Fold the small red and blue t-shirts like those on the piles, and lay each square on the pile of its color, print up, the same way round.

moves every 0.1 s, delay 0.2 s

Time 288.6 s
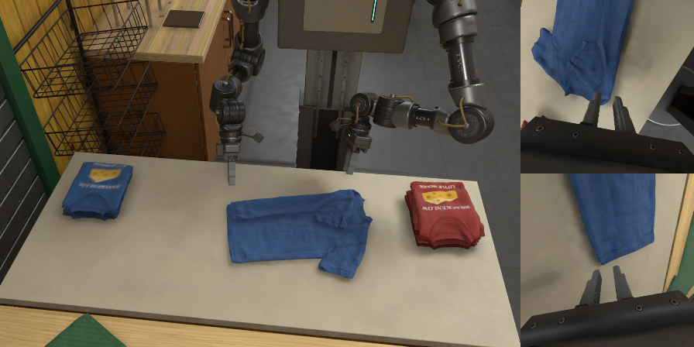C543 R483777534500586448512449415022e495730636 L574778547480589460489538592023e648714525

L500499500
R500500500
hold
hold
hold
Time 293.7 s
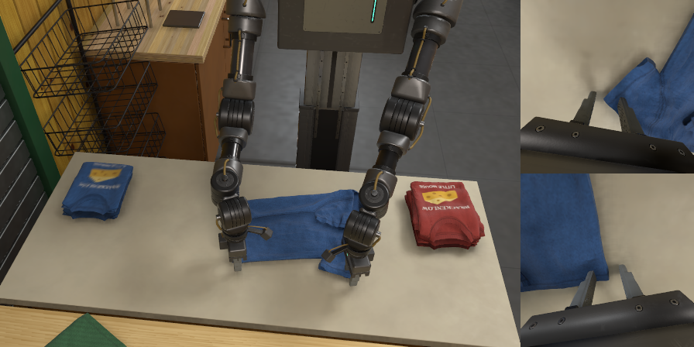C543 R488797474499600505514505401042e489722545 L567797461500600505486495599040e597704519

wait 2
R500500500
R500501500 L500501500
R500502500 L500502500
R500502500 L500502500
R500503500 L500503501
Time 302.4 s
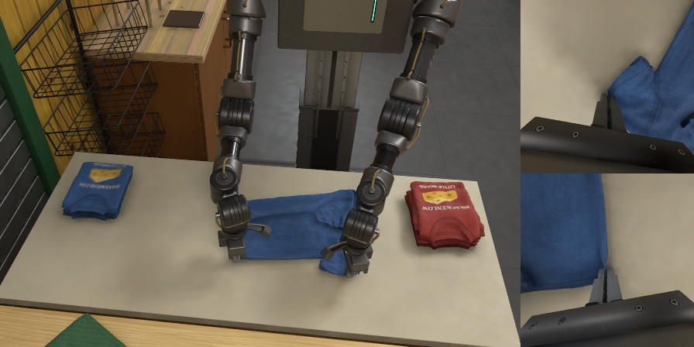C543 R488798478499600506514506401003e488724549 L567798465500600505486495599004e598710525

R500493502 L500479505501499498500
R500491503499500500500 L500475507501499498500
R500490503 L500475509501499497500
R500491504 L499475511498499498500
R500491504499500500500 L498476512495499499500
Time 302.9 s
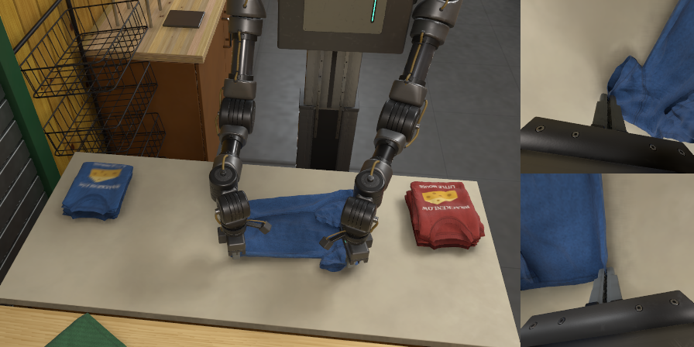C543 R488794479499600505514505401003e489726551 L567786468504600506485494599004e600716532

R500492505 L498479516493500500500
R499492506498500499500 L498480518490500501500
R499493507498500499500 L498482520489500502500
R499494508498500500500 L498485521489500502500
R500495507497500500500 L497487521490500502500
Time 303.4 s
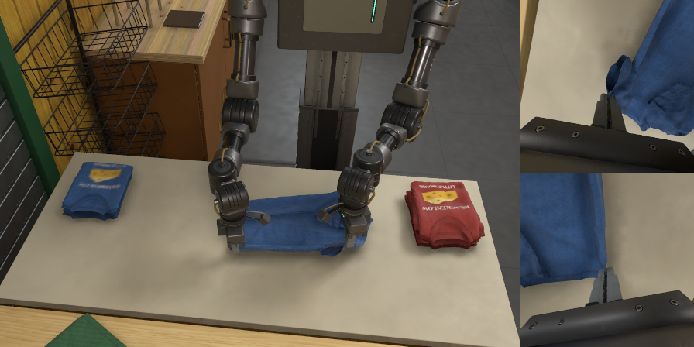C543 R487790482500600502514502401003e492728556 L565775476503600491484509598004e608727545

R499496508497500500500 L497488522490500502500
R499496508496500499500 L497489524491500502500
R499496508495500499500 L497490525492499502500
R499497508494500499500 L496491525493499502500
R499497509494500499500 L496492525493499502500
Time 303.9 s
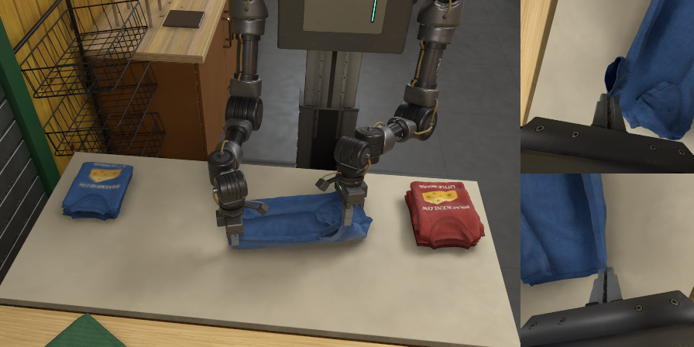C543 R487788486501600495514495401003e494732564 L564768488500596473483527595004e621732553

R499498509495500499500 L496495526493499502500
R498499509494500500500 L497496526492500502500e528494487
R498500509493500500500 L497498526492501502500e529490481
R499500509492501499500 L497500526491503503500
R499500509492501498500 L496502526491504503500
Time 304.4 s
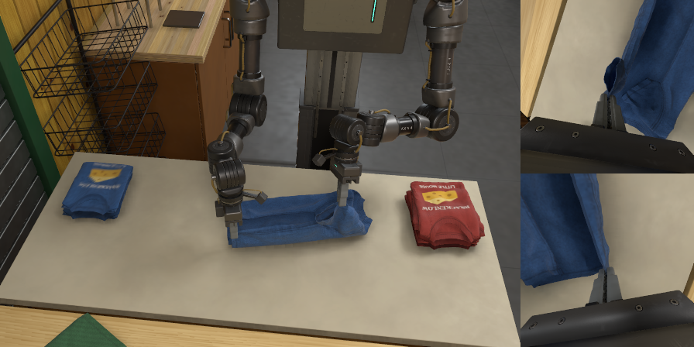C543 R486787491502599484514483402003e497735574 L562765502497591459481540590003e636730548

R499501509491500499500 L496503526492504503500
R499501509491500499500 L495504525492503503500
R498501509491500499500 L496506525492503502500
R498502509491500498500 L497508525495503501500
R498503509490500498500 L497510525
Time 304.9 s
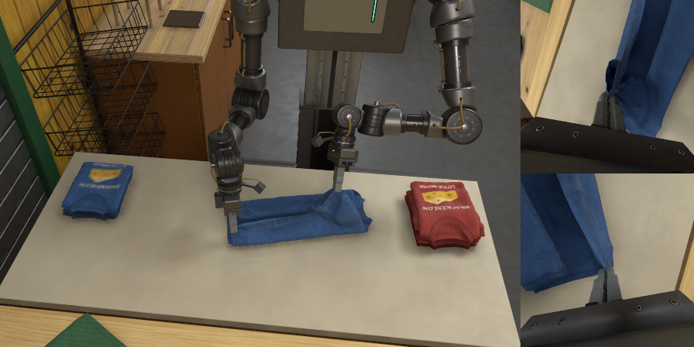C543 R486787496504595468512468406003e498738586 L560767517489583445484553583003e641717527

R500503509490500499500e500502527 L496513525501501500500
R500504509490500499500 L497515524501501499500
R499506508490500499500 L497518522500500498500
R498507507490500499500 L497520518499499496500
R499507505492500499500 L497522515497497493500
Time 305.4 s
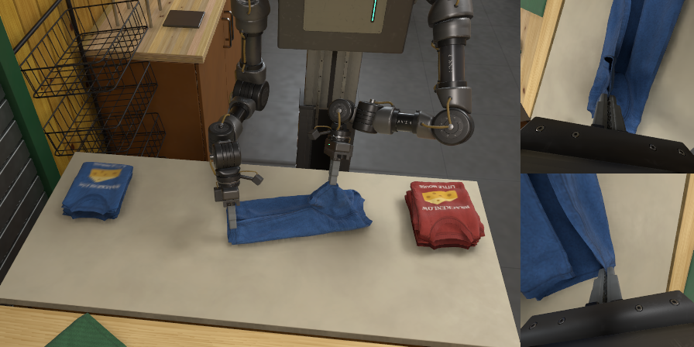C543 R485789500507587451511451414003e498739600 L559774529489582444486555583003e632716525

R500507504493500499500 L498523513495496491500
R500506503493500499500 L498521509495496491500
R500506503495500499500 L499518506496496493500
R499504501496500500500 L500513503497497495500
R500503500 L500509502498498497500
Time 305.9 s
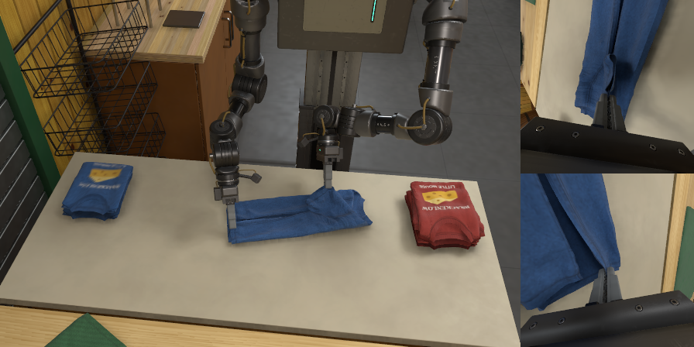C543 R485793502508580441510440421003e497738608 L557786535504578438489562577003e620721532

R501502500499500500500
L500501500
hold
hold
L501500499
R500499499 L501500497
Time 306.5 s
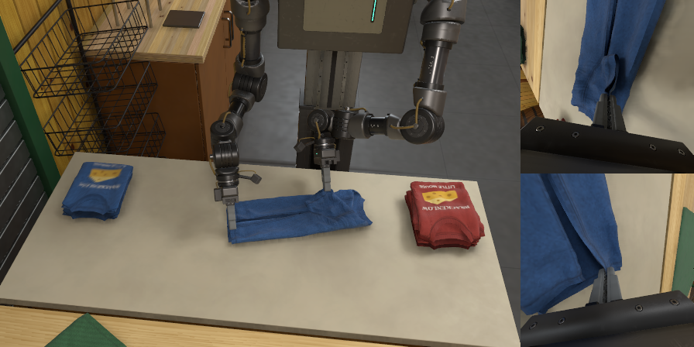C543 R485794502508579439510438422003e497738609 L557788536507577436489564576003e618722534

R500499497 L501501495
R500499497 L501501494
R500500497 L501501494
R500499497 L501501493
R500499497 L501500493
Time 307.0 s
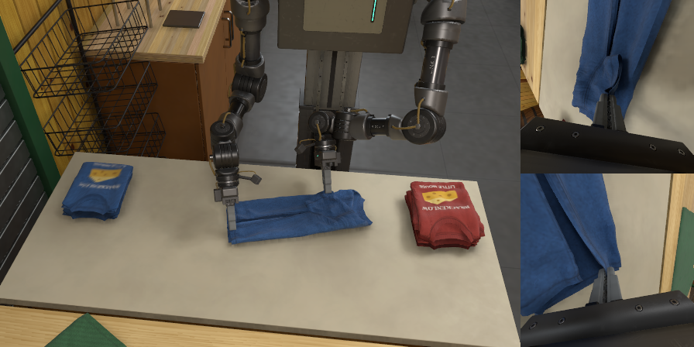C543 R485793501508579439510438422003e497738608 L558789533507577436489564576003e619722533

R500499497 L500500494
L500500496
R501500499 L500500497
L500500499
hold
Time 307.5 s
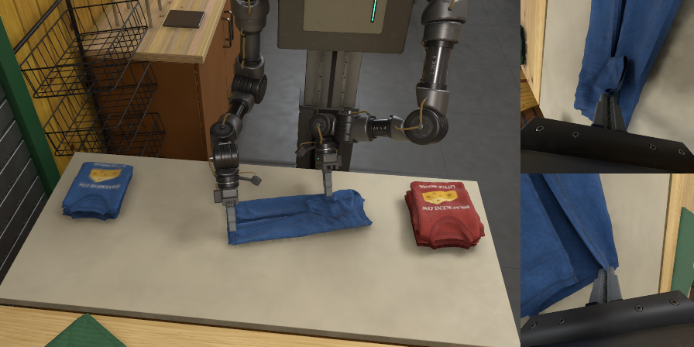C543 R485793500508579439510438422003e497738607 L558789531507577436489564576003e620721532

hold
R500499500 L500500501
L500500503
L499499505500500499500
L499499506
R500500501 L499499507
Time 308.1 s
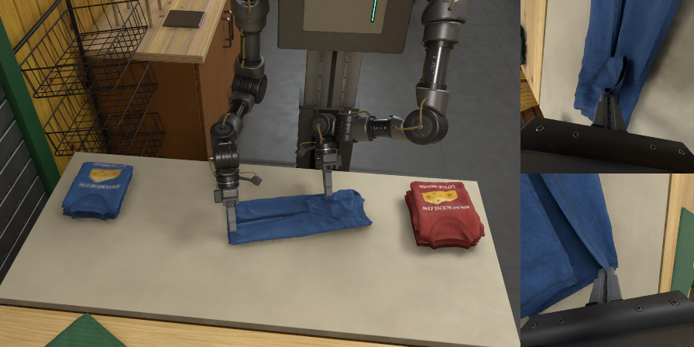C543 R485793500508579439510438422003e497738607 L558789532508577436490564576003e619722533

L499499508
R500499501 L499499507500499500500
L500499506
L500500504
R500500500500500500519 L500500503499500499519
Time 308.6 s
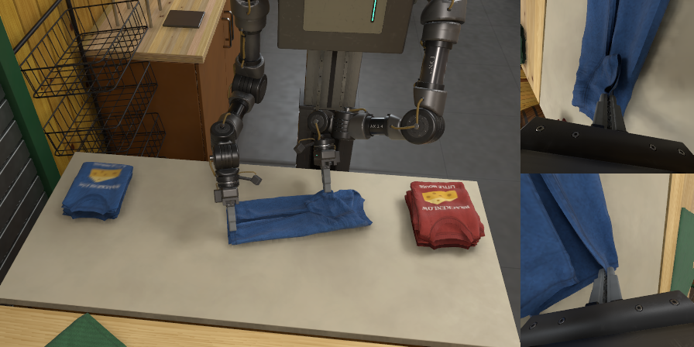C543 R485793500508579439510438422003e497738607 L558788535508577436489564576003e618722534

hold
L500500501500500500500
hold
R500499501
R499498504 L500499504501500501500
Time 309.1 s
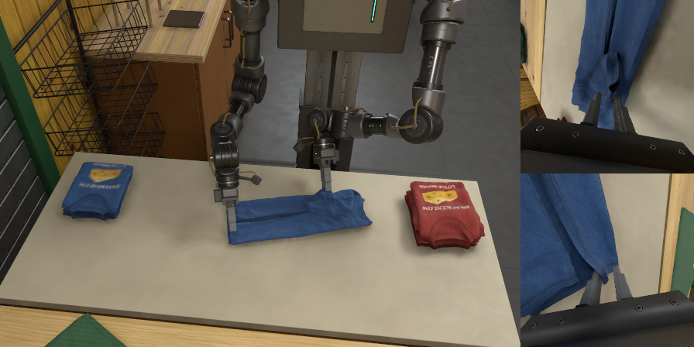C543 R485793500508579439510438422022e497738607 L557788536509576436489565576022e617723534

R499496508501500500500 L499498509501501502500
R499493512e504499508 L498496514502502502500
R498490515502500500500 L497494517502503503500
R498486516502501501500 L498491515504504506500
R498484514501501502500 L498489509506504508500
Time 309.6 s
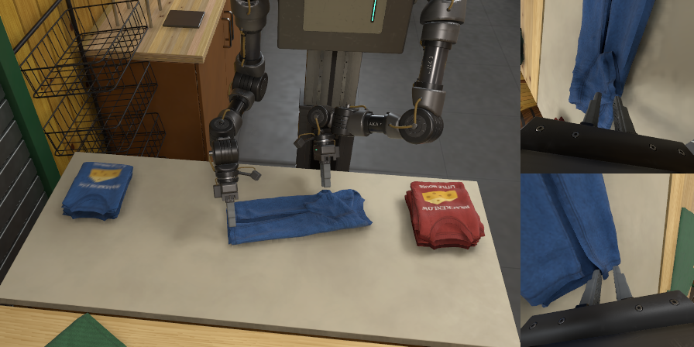C543 R484790505508580440510440421022e497738611 L557787542504578438489562578022e617723535

R498484511501501503500 L498488504508505509500
R498483508501502503500 L497486502510506509500
R499482507501502503500 L497483500510506510500
R499482505501502503500 L497482500510506510500
R498484504500502503500e506500502 L497482499509505509500
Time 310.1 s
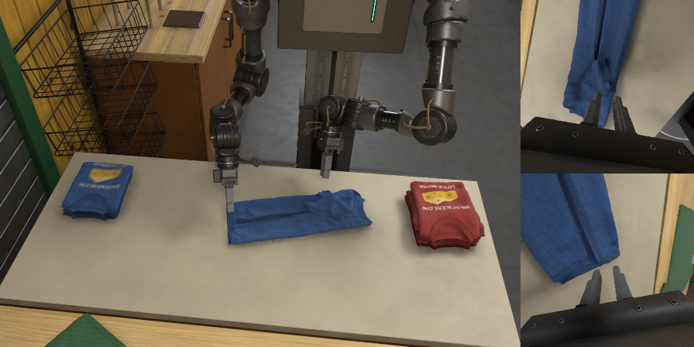C543 R483781511503581442511442419022e499737616 L555779544485586451488548587022e628720530

R499486503500501503500e506500501 L497484499507504508500
R499489501 L498488498504503506500
R499493500500501501500 L498491498503502504500
hold
hold
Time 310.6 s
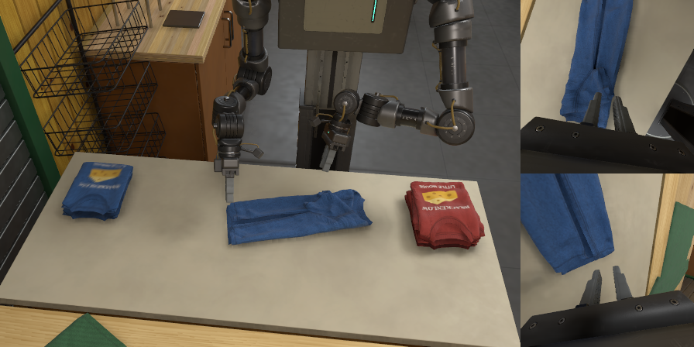C543 R482774512498581442512442419022e500737617 L554772544471588463489535593022e642723536

L500500499
hold
hold
R501500499
R502499499501499500500 L499500500500501500500 B500500498
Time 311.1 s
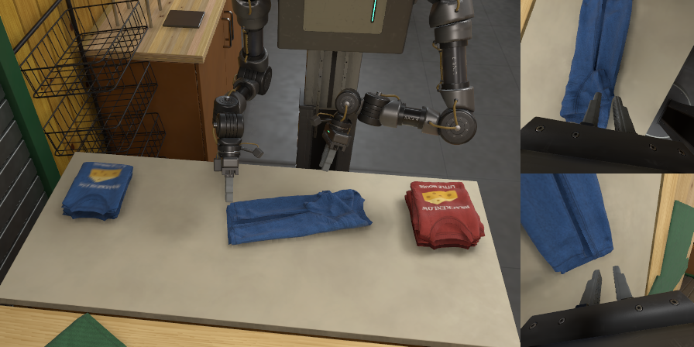C543 R482774512498581442511442419022e501737617 L554772543471588463489535593022e643724537

R502499499 B500500495
R501500498 L499500501 B500500493
R502500498499499500500 L498500501500501500500 B500500491
R504500497 L497500501 B500500490
R506500495500498500500 B500500488
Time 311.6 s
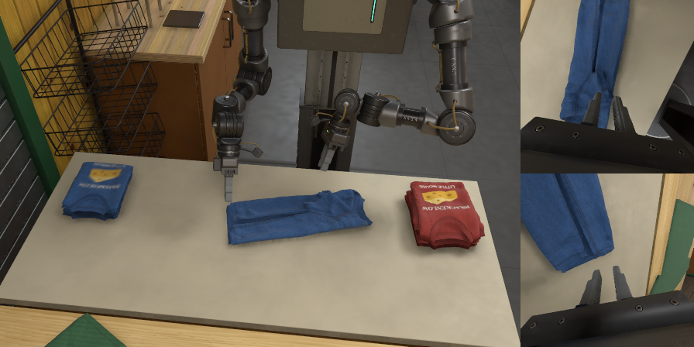C543 R481774513497582442511443419022e501737617 L552772544470588464492535593022e641724536

R507500494 L499499500500501500500 B500500487
R508500493500498500500 L498500500 B500500485
R510500492500497500500 B500500484
R510499491500497500500 L498500501 B500500482
R510500491500497500500 L499499500500501500500 B500500481
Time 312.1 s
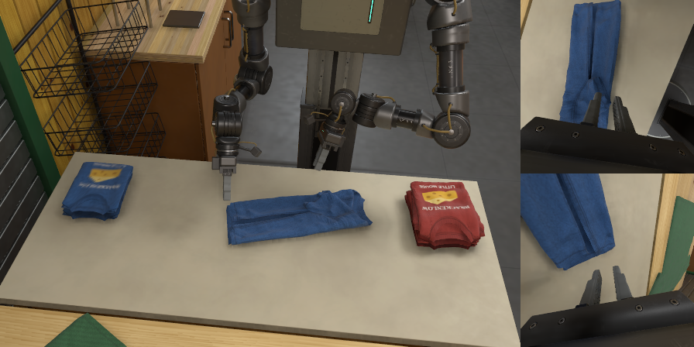C543 R480774514496582442510443419022e501737618 L548772545468588466498535594022e637725533

R512500490500496500500 L499499500 B500500480
R513500489500496500500 L499500501 B500500480
R514500488500496500500e502501492 B500500479
R514500488500496500500e502501491 L499500500 B500500478
R515500487500496500500e501501491 L499500500500501500500 B500500477
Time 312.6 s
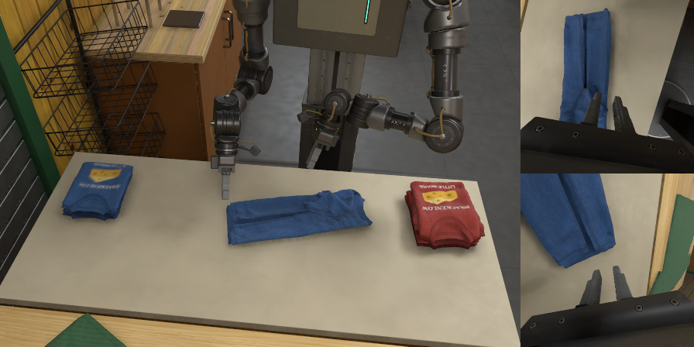C543 R479774515496582442509443418022e502738619 L542771547465588469506535593022e631725529

R515500487500495500500 B500500476
R516499487500495500500 B500500476
R517499486500495500500 B500500476
R516500485500495500500 B500500477
R516500486500495500500 B500500476
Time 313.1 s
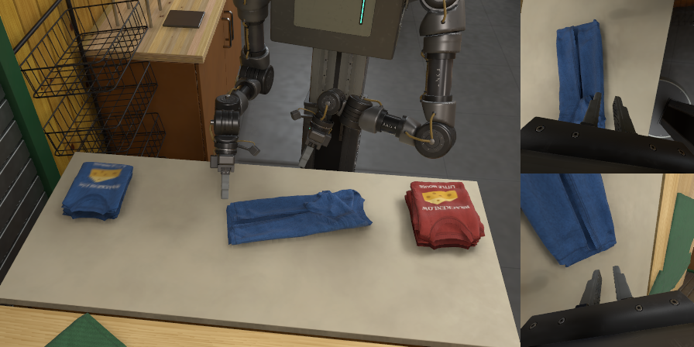C543 R479774515495582443509443418022e502738620 L536771549462588473516535592022e623726524

R516500486500495500500 B500500476
R516500486500495500500e501500490 B500500477
R516500486500495500500e502500490 B500500478
R517500486500495500500e501500490 B500500478
R516500487500496500500 B500500479
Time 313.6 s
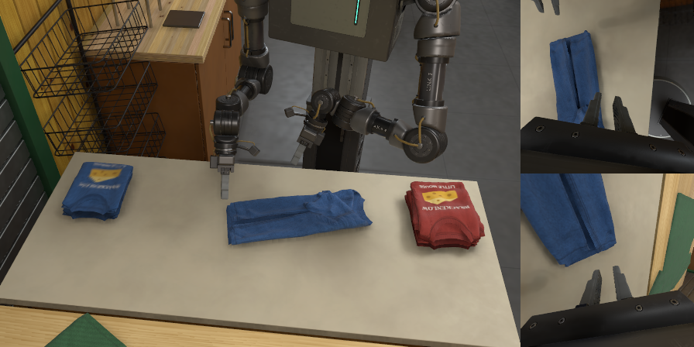C543 R479774515496582443509443418022e502739620 L531771552460588476524535591022e615725519

R515500487500496500500 B500500480
R514499487500496500500 L501500500500499500500 B500500481
R514499488499496500500 L501500499 B500500482
R514500489500496500500 L501500499 B500500484
R513500489500496500500 L502500499 B500500485
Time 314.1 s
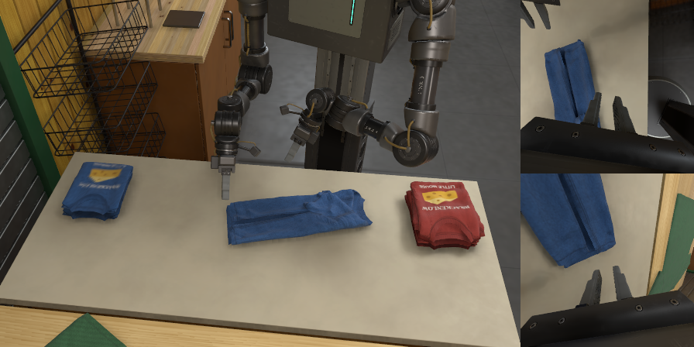C543 R480774514495582442510443418022e501738620 L527771554458588479530535589022e608725515

R512500490500496499500 L502500499500499500500 B500500487
R510500491500497499500 B500500488
R509499492500497500500 L501500499 B500500490
R508500493 B500500491
R508500494500498500500 L502499499500499500500 B500500493
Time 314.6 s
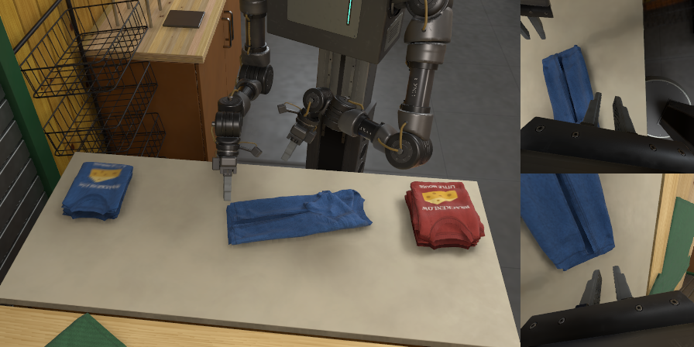C543 R481774513497582442510443419022e502738619 L525772556457588481533535587022e604725512

R506500495500498500500 B500500495
R505500496500498500500e504499496 L502500499500499500500 B500500497
R504500497e504499497 L502501499500499500500
R503500498500499500500
R503500498 L501500499500499500500
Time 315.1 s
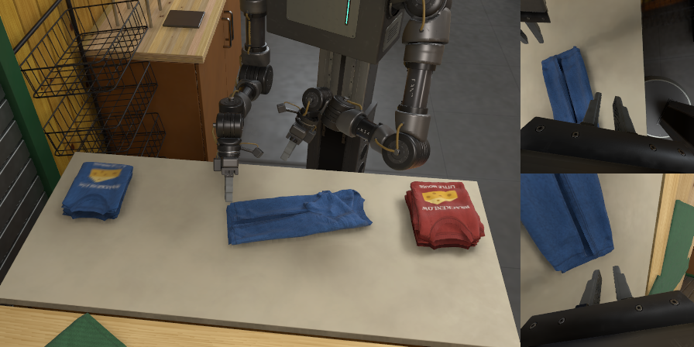C543 R482774512497582443512443419022e502738618 L525771556457588481534535587022e602724510

hold
hold
hold
R501500499 B500500499
R502500499 B500500497
R502500499500499500500 L499500501 B500500494
